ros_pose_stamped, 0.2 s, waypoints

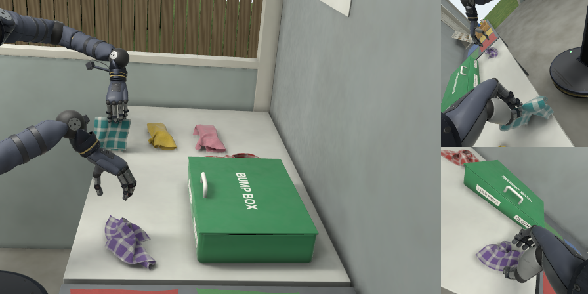R 541 -251 128, 0 0 -100, 100 8 0, 53, tips 15 13 124, 21 81 125, 4 81 125, -13 81 121, -27 83 109. L 443 287 129, 0 8 -100, -7 99 8, 0, tips 15 -34 125, 25 -47 125, 4 -51 126, -13 -48 122, -27 -49 109. Base. Camera 773 -1542 832, 3 92 -39, 100 0 8
right_pose: {position: {x: 0.5409, y: -0.2506, z: 0.1280}, orientation: {x: 0.677, y: 0.736, z: 0.000, w: 0.000}}
right_gripper: {position: 0.0526}
right_thumb: {thumb_x: 0.0151, thumb_y: 0.0130, thumb_z: 0.1242}
right_index: {index_x: 0.0211, index_y: 0.0805, index_z: 0.1252}
right_middle: {middle_x: 0.0041, middle_y: 0.0805, middle_z: 0.1251}
right_ring: {ring_x: -0.0127, ring_y: 0.0809, ring_z: 0.1214}
right_little: {little_x: -0.0275, little_y: 0.0832, little_z: 0.1095}
left_pose: {position: {x: 0.4426, y: 0.2869, z: 0.1289}, orientation: {x: -0.035, y: 0.999, z: 0.038, w: 0.004}}
left_gripper: {position: 0.0000}
left_thumb: {thumb_x: 0.0154, thumb_y: -0.0345, thumb_z: 0.1254}
left_index: {index_x: 0.0247, index_y: -0.0473, index_z: 0.1248}
left_middle: {middle_x: 0.0038, middle_y: -0.0509, middle_z: 0.1258}
left_ring: {ring_x: -0.0128, ring_y: -0.0476, ring_z: 0.1220}
left_little: {little_x: -0.0274, little_y: -0.0490, little_z: 0.1093}
base: {forward: 0.0000, left: 0.0000, turn_left: 0.000}

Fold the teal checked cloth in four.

right_pose: {position: {x: 0.5414, y: -0.2513, z: 0.1282}, orientation: {x: 0.679, y: 0.735, z: 0.003, w: -0.001}}
right_gripper: {position: 0.0529}
right_thumb: {thumb_x: 0.0149, thumb_y: 0.0128, thumb_z: 0.1242}
right_index: {index_x: 0.0210, index_y: 0.0808, index_z: 0.1252}
right_ring: {ring_x: -0.0126, ring_y: 0.0810, ring_z: 0.1214}
right_little: {little_x: -0.0275, little_y: 0.0833, little_z: 0.1094}
left_pose: {position: {x: 0.4422, y: 0.2855, z: 0.1416}, orientation: {x: -0.042, y: 0.999, z: 0.000, w: 0.000}}
left_thumb: {thumb_x: 0.0172, thumb_y: -0.0612, thumb_z: 0.1153}
left_index: {index_x: 0.0201, index_y: -0.0369, index_z: 0.1202}
left_middle: {middle_x: 0.0045, middle_y: -0.0439, middle_z: 0.1222}
left_ring: {ring_x: -0.0127, ring_y: -0.0483, ring_z: 0.1219}
left_little: {little_x: -0.0275, little_y: -0.0496, little_z: 0.1093}
base: {forward: 0.0000, left: 0.0000, turn_left: -0.001}
